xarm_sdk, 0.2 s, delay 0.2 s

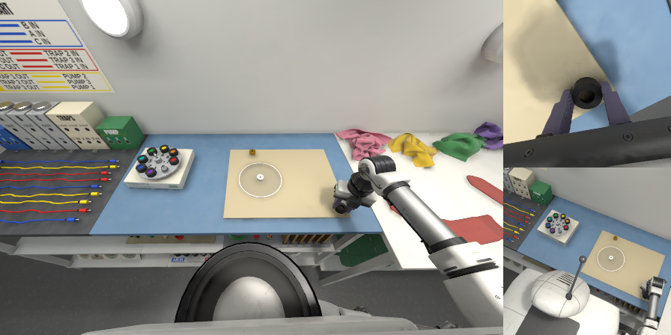R 526 -346 26, 0 0 -100, -39 -92 0, 37. Base. Head -2 50. Camera 247 -3 597, 64 -2 -76, -3 -100 0
arm.set_servo_cartesian([525.6, -345.9, 25.6, 180.0, 0.2, -22.8])
arm.set_gripper_position(288)
base.move(0.0, 0.0, 0.0)
head.move(-1.9, 49.9)

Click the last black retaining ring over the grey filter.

arm.set_servo_cartesian([526.3, -343.3, 33.1, 180.0, 0.2, -22.8])
arm.set_gripper_position(178)
head.move(-1.8, 49.8)
